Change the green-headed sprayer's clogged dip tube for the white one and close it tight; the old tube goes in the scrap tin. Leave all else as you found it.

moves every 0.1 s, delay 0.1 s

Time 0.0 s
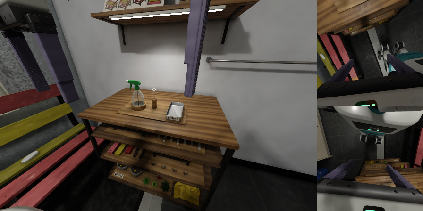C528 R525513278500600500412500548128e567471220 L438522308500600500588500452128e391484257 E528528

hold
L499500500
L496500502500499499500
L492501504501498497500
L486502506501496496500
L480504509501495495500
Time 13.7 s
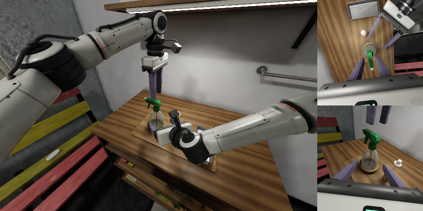C536 R501594343470550581594500534099e584519282 L496562357500600500454500411043e444515307 E510536

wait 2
R499501502 L500502500
R497504506 L500505501
R495507511 L500509501
R494510516 L500514500
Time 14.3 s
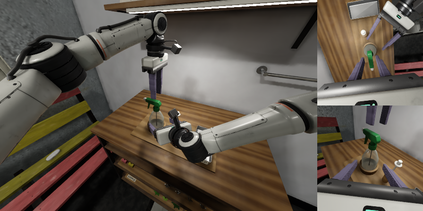C536 R501595345470550581594500534099e583520282 L496563357500600500454500411043e444515307 E510536

R492513521e488509506 L499518500
R491515523 L499521500500499500500
R492513521 L499520500
R493511518 L500515500
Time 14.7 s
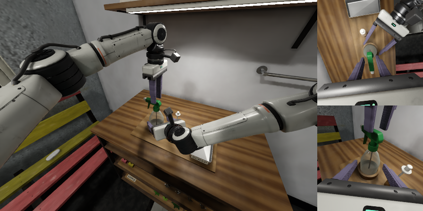C536 R497600353470550581594500534099e579524285 L496570357500600500454500411043e442519308 E510536

R495508513 L500510500
R498505508 L500506500
R499502503 L500503500
hold
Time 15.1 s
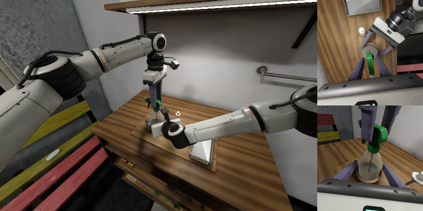C536 R495604359470550581594500534099e576529286 L496575357500600500454500411043e440522309 E510536

hold
R500500500500501500495 L500500500500500500495
R500500500
hold
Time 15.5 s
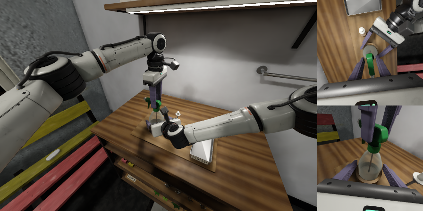C536 R495604360471550582594500533099e575529287 L496576357500600500454500411043e440522309 E510536

hold
R500500500500500500495 L500500500500500500495
hold
R500500500500500500495 L500500500500500500495
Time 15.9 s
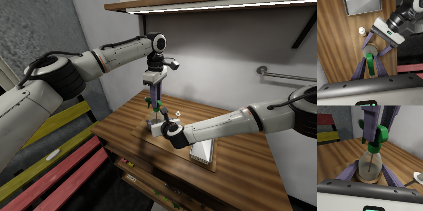C536 R495604360471550582594500533089e575529287 L496576357500600500454500411033e440522309 E510536

hold
R500500500500500500495 L500500500500500500495
hold
R500500500500500500495 L500500500500500500495
